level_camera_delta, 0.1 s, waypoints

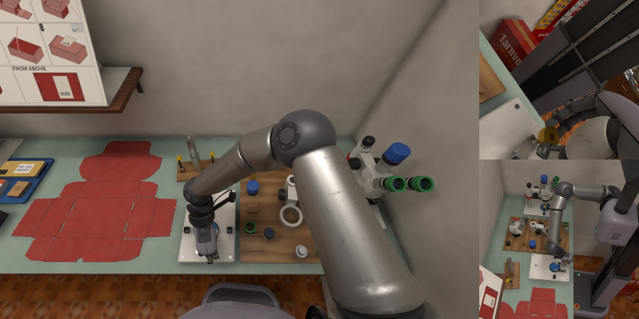R -76 618 134, 0 100 0, 14 0 -99, 15, tips 13 25 104, 21 53 105, 5 53 105, -8 36 47. Base. Camera 684, 0 81 59, 100 0 0

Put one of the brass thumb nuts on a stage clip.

R500513501500500500486t501516495i499492498m500492497r500500500 B500500500
